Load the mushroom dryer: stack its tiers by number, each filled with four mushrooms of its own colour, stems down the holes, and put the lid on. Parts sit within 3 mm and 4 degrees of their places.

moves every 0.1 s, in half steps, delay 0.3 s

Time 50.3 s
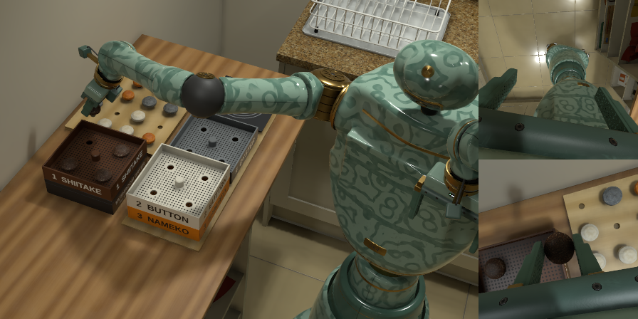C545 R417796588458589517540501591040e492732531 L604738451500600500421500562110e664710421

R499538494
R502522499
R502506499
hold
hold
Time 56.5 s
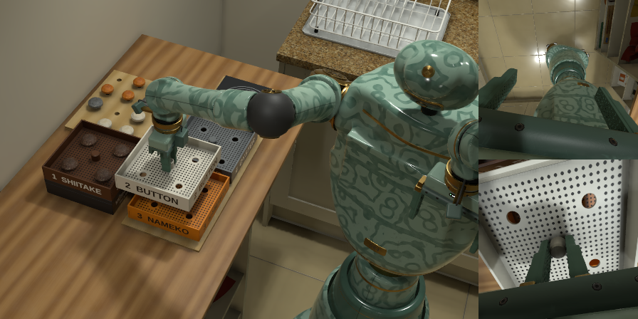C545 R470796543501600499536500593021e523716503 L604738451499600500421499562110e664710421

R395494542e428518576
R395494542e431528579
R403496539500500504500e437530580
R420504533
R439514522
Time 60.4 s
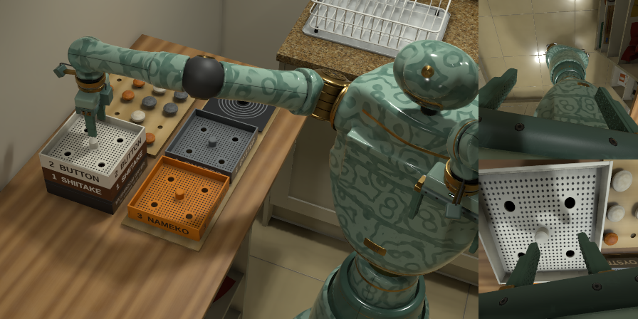C545 R426790568500600499517501599054e491725540 L604739451500600500421500562110e664710421

R517500548501464502500e498492517
R517500548500464500500
R517500548502464499500
R517500548502462499500
R516500546500464500500
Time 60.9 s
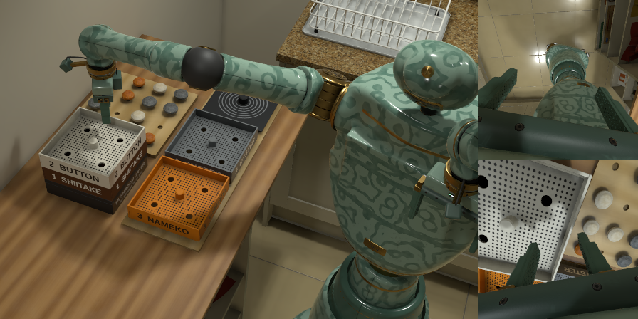C545 R430791581500600499483501599054e491723544 L604739451500600500421500562110e664710421

R513508536500472500500
R510522526501480502500
R507548521501484502500
R507572521500484500500
R506586524500482500500e485540515
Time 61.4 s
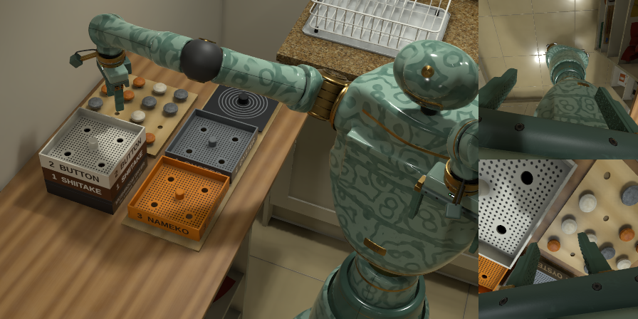C545 R434791592500600498454501589054e490722550 L604738451499600500421500562110e664710421

R506588524500484500500
R507570517500488500500
R503546510501492502500
R503522505
R503506501500498500500
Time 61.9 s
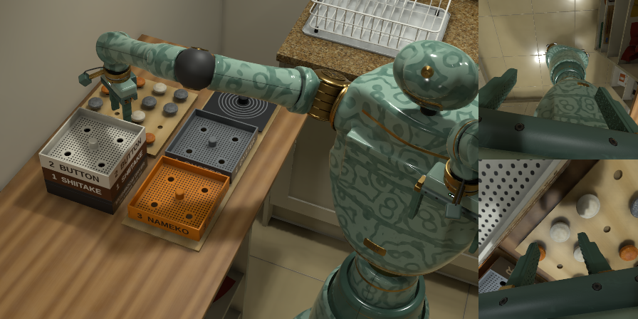C545 R435810598500600499441501581054e486731553 L603739451499600500421500562110e664710421

hold
hold
R504514500
R509530500
R507538501
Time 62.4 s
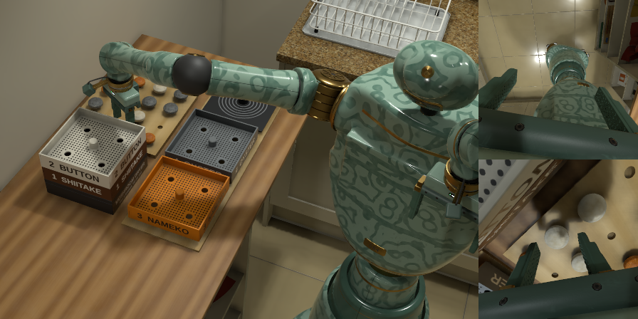C545 R436816599500600499438501578054e485735554 L604738451499600500421500562110e664710421

R503536501
R500522500
hold
hold
R501498502500502500481
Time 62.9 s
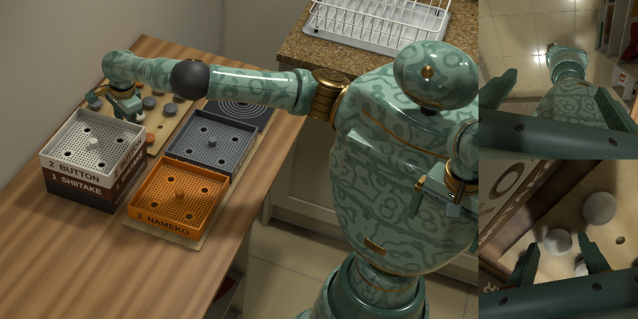C545 R437823599500600499438501578054e484739553 L604738451499600500421500562110e664710421

hold
R501500502500500500500
hold
R502496499
R502478499
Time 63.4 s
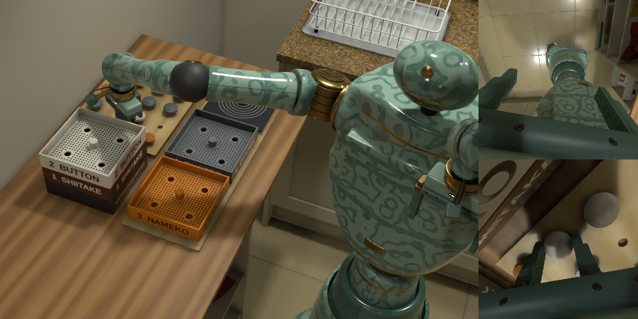C545 R437824599500600499438501579038e484740554 L604738451499600500421500562110e664710421

R502456499
R499426494
R499404485e516442487
R497394474e521434484
R498394462
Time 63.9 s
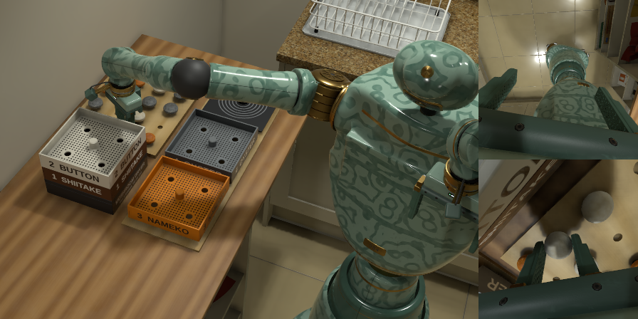C545 R437818599500600499438501579037e485737553 L603738451500600500421500562110e664710421

R496400455
R495414453
R494442451
R492470448
R489488426
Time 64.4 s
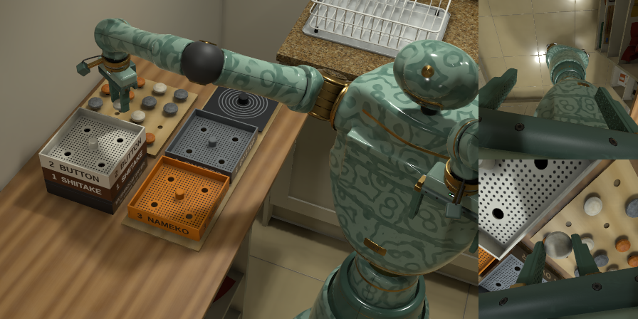C545 R436792590499600499438500578037e490722547 L604738451500600500421500562110e664710421

R487496405e517498452
R484498388e520500448
R485500385e519504451
R486500391
R488504404
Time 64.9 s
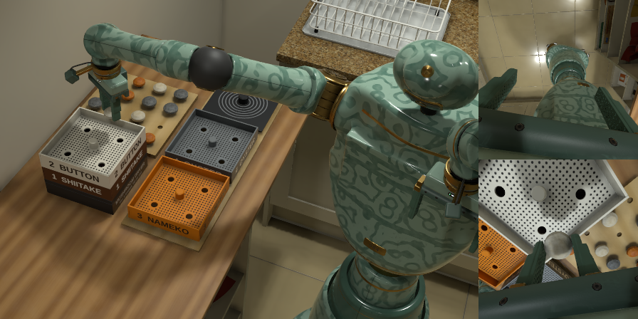C545 R433786571500600499438501578037e495718537 L603738451500600500421500562110e664710421

R491518430
R496534459
R498544483
R498542496
R501526502
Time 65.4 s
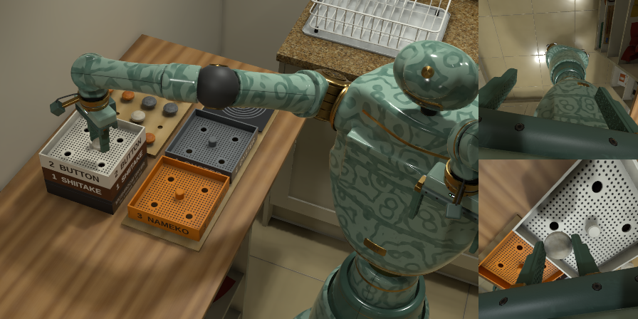C545 R430788547500600499438501578037e498721526 L604739450499600500421500562110e664710421

R501508502
hold
hold
R500508500
R500518500
R501524502
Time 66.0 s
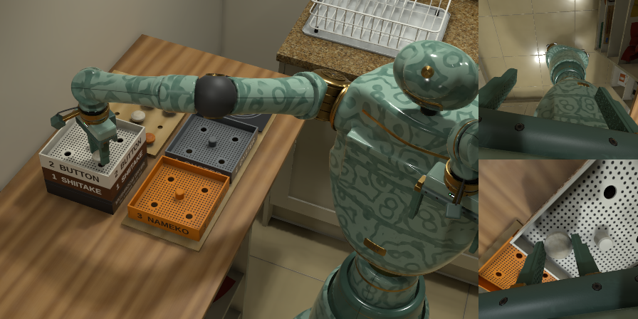C545 R430795546500600499438501578037e497725524 L604738451499600500421500562110e664710421

R501522502
R501518502
R500510500500500500509
R500504500
hold
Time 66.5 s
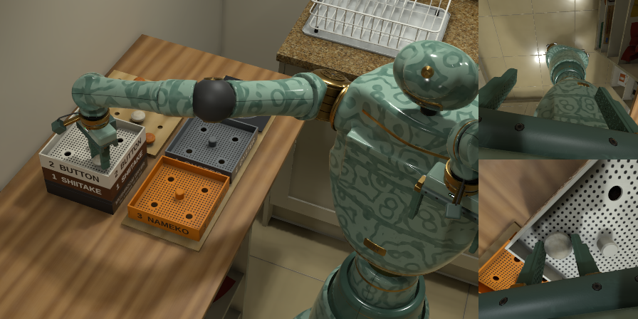C545 R430800546500600499438501578037e497728524 L604739451499600500421500562110e664710421

hold
R503494501
R503478501e503482505
R501462502
R498452513498502501500
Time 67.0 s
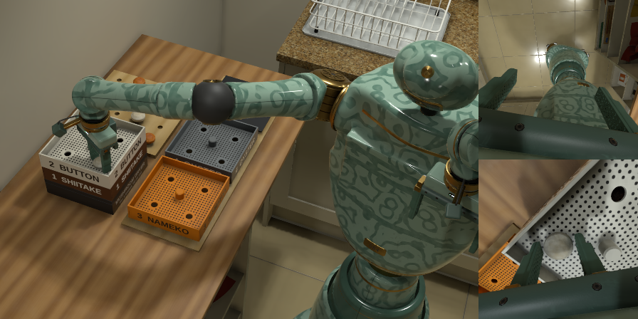C545 R430801546500600499438501579046e496729524 L604738451499600500421500562110e664710421

R498452529499504503508
R492466557497506506500
R489484579494510510500
R487496601492512511500
R484498609492514511500
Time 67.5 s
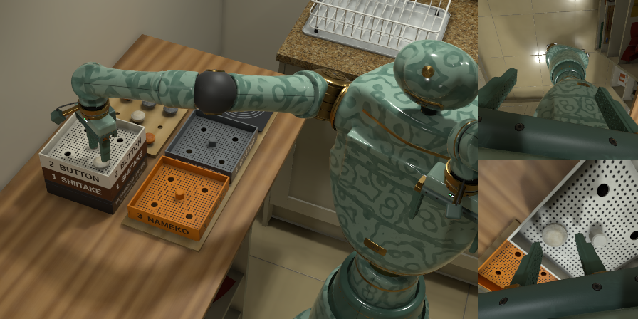C545 R430792548499600498439501579054e497723526 L604739451499600500421500562110e664710421

R484498612494514510500e479494573
R484498612493514513500
R485500611493514513500
R486500608495514512500
R487508589495512512500
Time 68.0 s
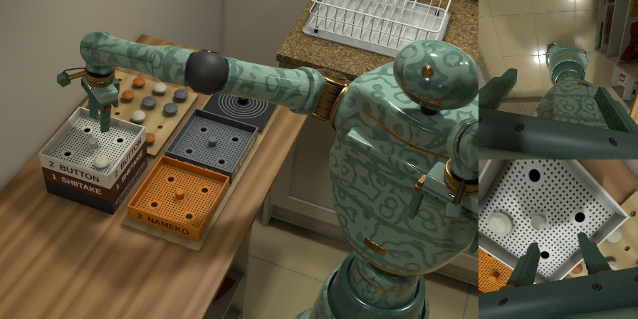C545 R426790573490599493448501585054e492721541 L604739451499600500421499562110e664710421

R491520567496508509500
R493544545498506505500
R494568531499504503500
R496586525499502503500
R497590524497502504500e489546526
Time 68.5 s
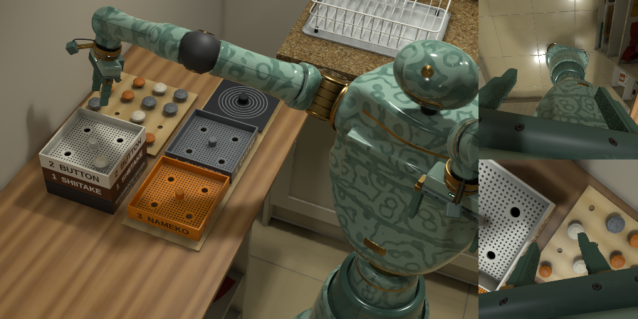C545 R422792598479597489457501590054e488723559 L604738451499600500421499562110e664710421

R499572519
R500548512499502503500
R500522504
R501508502
hold
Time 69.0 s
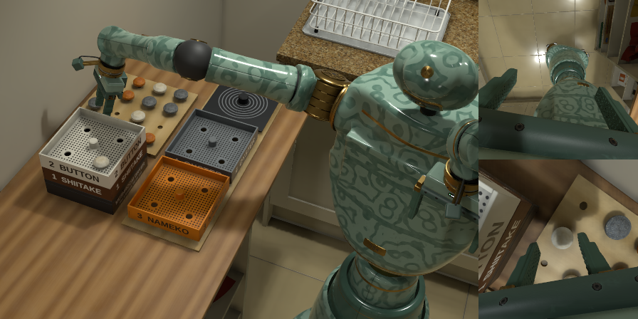C545 R421813605477597488460502591054e485735566 L603738451499600500421500562110e664710421

hold
R500514500
R499530498
R499538498
R497532499
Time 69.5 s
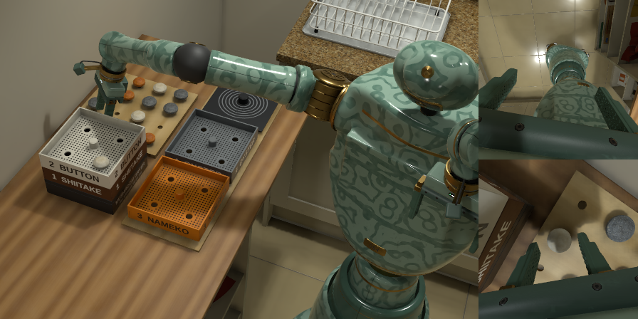C545 R421816605476596488460501592054e484737567 L604738451499600500421500562110e664710421

R500520500
hold
hold
R501498502500500500481
hold
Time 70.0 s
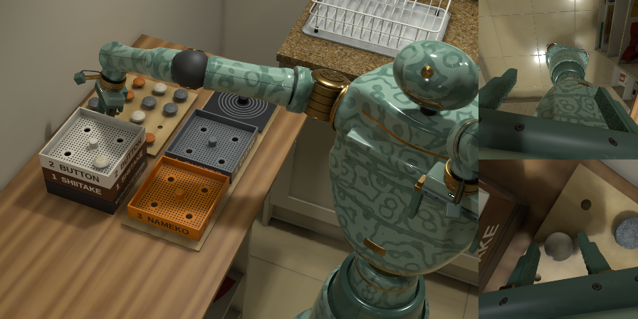C545 R420823605476596488460501592054e484742567 L603738451499600500421500562110e664710421

hold
hold
R500496500
R500480500
R501458497
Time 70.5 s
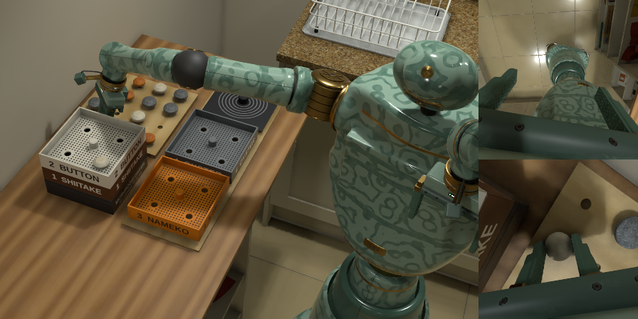C545 R420824605476596488460501592037e484742568 L604738451499600500421500562110e664710421

R502430495
R499408489
R497398481500504500500e514438483
R495396473500506500500
R491400462500506500500
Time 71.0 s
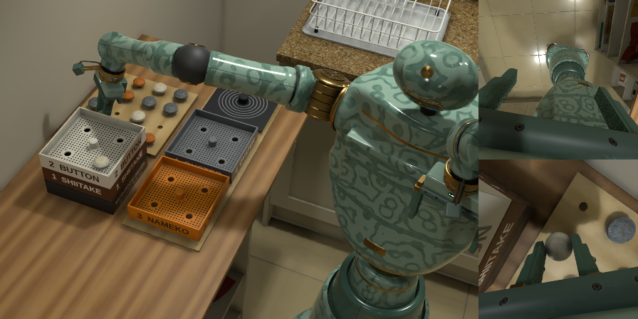C545 R420813604476596488460501592037e484737566 L603738451500600500421500562110e664710421

R488414454502506499500
R488438454500506500500
R489462456500506500500
R486482446500508500500
R481494428499510498500
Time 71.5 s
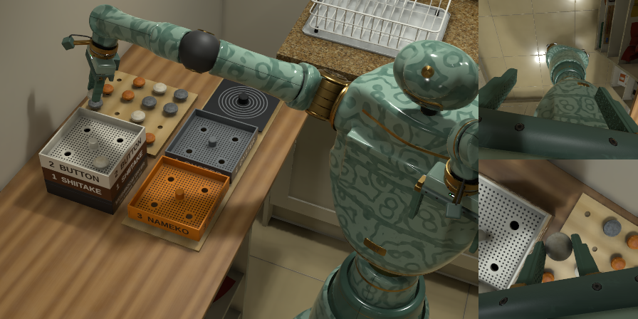C545 R418788595475596490465500594037e488723559 L604738451500600500421500562110e664710421

R475500409499514498500
R473500396500516500500e509506445
R474498394500516500500
R476498397498514501500
R479500416498512501500
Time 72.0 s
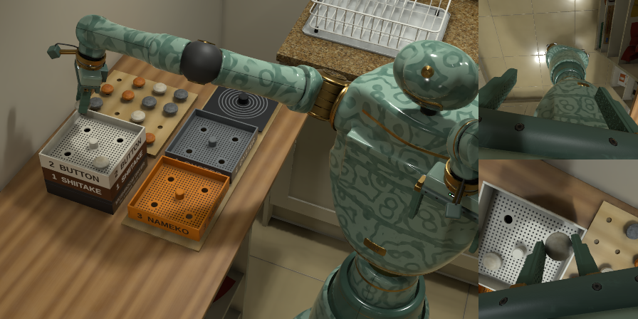C545 R413785577475597492474501597037e490723549 L604738451500600500421500562110e664710421

R483504436498508501500
R491518464500504500500
R497536486500502500500
R499544498
R499540503
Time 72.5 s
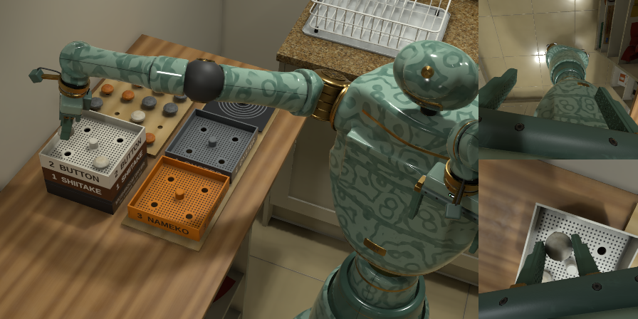C545 R408786555475597495485501599037e491726538 L603739450499600500421500562110e664710421

R501524502
hold
hold
hold
R500502500
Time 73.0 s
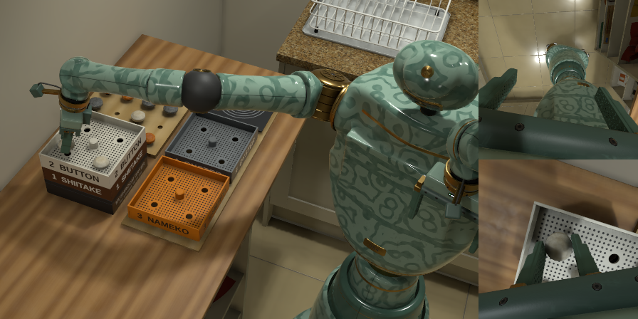C545 R407795554475597495485501599037e490732536 L603738451499600500421500562110e664710421

R498504501
R498508501
R500514500
R502520499
R500522500
R501518502
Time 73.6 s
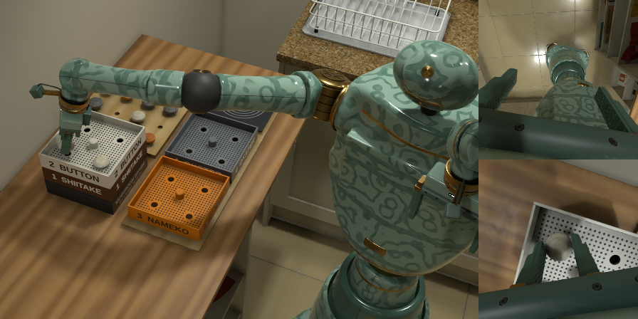C545 R407796554475597495485501599037e490732536 L604738451499600500421500562110e664710421

R501510502500500500509
hold
hold
hold
R501496502
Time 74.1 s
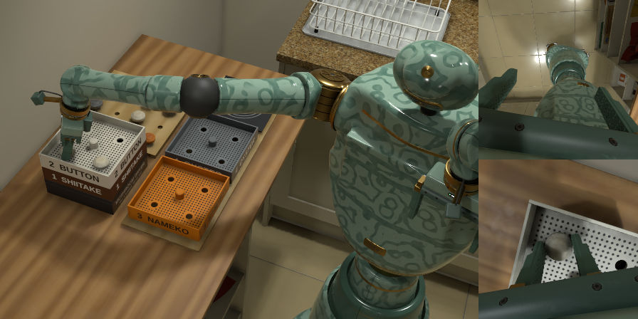C545 R407801554475597495485501599046e489735535 L603738451499600500421500562110e664710421

R501480502
R501460502e507472508
R503448501
R505450504500502500508
R512470518499504498500
R522488540500510496500
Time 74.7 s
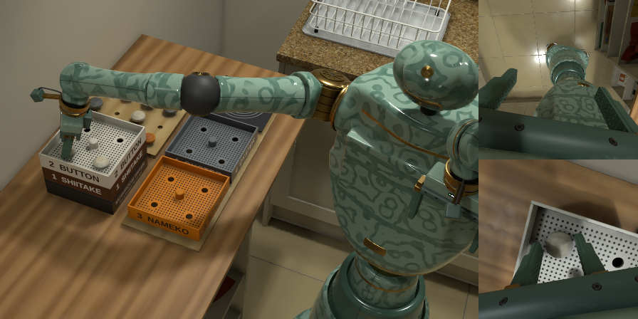C545 R407797554475597495485501599046e490732536 L603738451500600500421500562110e664710421

R539498567500516491500
R553498588499520489500
R561500599498524488500
R561500603498526488500e499478535
R561502603499526487500e499480539
